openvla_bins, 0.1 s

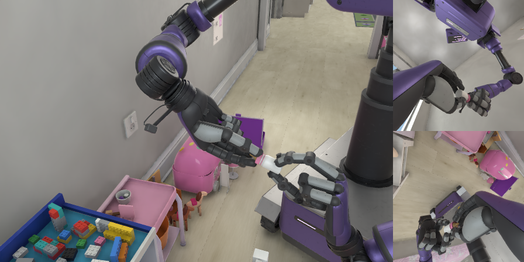R 155 64 887, 90 40 -16, -1 39 92, 22, tips 26 57 218, 41 106 219, 11 104 219, -17 73 106, -38 70 96. L 232 102 871, -88 -43 19, -27 80 53, 24, tips 26 -55 217, 41 -104 219, 11 -106 219, -18 -75 98, -39 -73 89. Camera 1078, -4 -86 -51

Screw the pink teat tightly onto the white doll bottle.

128 128 128 128 128 128 45 128 127 128 128 129 128 128 130 128 128 128 128 128 128 128 128 128 128 128 128 128 14 128 128 128 128 128 128 128 128 128 128 128 128 128 128 128
